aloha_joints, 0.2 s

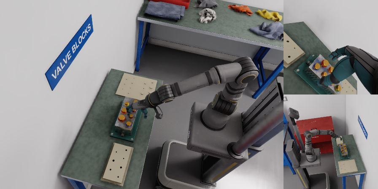R joints -79 6 -54 114 -19 30 37, 469 176 202, 0 0 -100, 100 6 0, 68, tips 13 -1 105, 20 79 106, 5 80 105. Torso joints 581. Base. Camera 391 686 1018, 8 -62 -78, -97 -24 9
[-1.387, 0.096, -0.951, 1.988, -0.329, 0.515, 0.648, 0.84, 0.013, -0.001, 0.105, 0.020, 0.079, 0.106, 0.005, 0.080, 0.105, 0.581, 0.000, 0.000, 0.000]

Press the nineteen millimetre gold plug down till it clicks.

[-1.461, -0.023, -0.955, 2.030, -0.519, 0.589, 0.804, 0.86, 0.013, -0.002, 0.104, 0.020, 0.080, 0.106, 0.005, 0.080, 0.105, 0.581, 0.000, 0.000, 0.001]
